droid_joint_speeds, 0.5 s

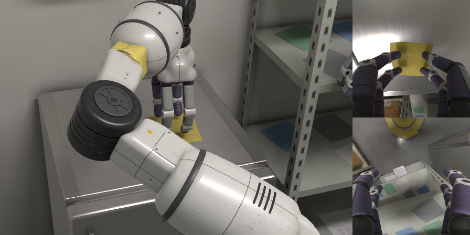R joints 133 14 -93 87 128 -98 -5, 571 0 1031, 0 0 -100, 17 99 0, 202, tips 29 -117 235, 29 116 235, -29 116 235, -29 -116 235. L joints 141 56 -127 92 -65 95 33, 681 570 889, -1 0 -100, 100 8 -1, 64, tips 29 45 235, 29 -45 234, -29 -45 235, -29 44 235. Torso joints 346. Camera -634 766 1768, 82 -13 -55, -14 -99 3

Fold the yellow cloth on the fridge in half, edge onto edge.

[0.00, 0.00, 0.00, 0.00, 0.00, 0.00, 0.00, 0.00, 0.000, 0.000, 0.000, 0.000, 0.000, 0.000, 0.000, 0.000, 0.000, 0.000, 0.000, 0.000, -0.03, 0.03, 0.00, 0.04, -0.03, -0.05, 0.03, 0.68, 0.000, 0.000, 0.000, 0.000, 0.000, 0.000, 0.000, 0.000, 0.000, 0.000, 0.000, 0.000, 0.000]
